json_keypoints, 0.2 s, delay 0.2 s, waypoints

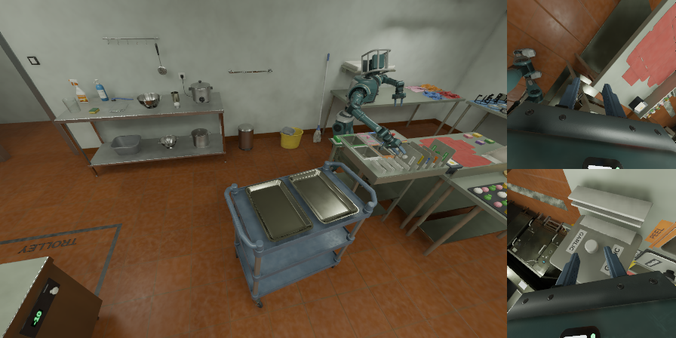R 545 -593 1029, 79 19 -58, -59 49 -64, 46. L 366 297 1074, 36 -7 -93, 91 -18 37, 42. Base. Camera 424 -2270 1882, -46 61 -64, 78 62 3
{"right": {"points": [449.4, -615.7, 1098.8, 563.9, -608.9, 1050.6, 525.3, -576.6, 1008.3]}, "left": {"points": [321.9, 305.5, 1185.4, 394.0, 291.0, 1085.6, 337.4, 302.0, 1062.5]}, "base": [0.0, 0.0, 0.000]}

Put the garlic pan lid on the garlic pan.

{"right": {"points": [484.2, -608.8, 1071.7, 599.0, -601.8, 1024.1, 560.6, -569.5, 981.7]}, "left": {"points": [322.7, 304.7, 1184.6, 395.2, 290.9, 1085.1, 338.7, 302.1, 1061.8]}, "base": [-0.1, -0.1, 0.000]}
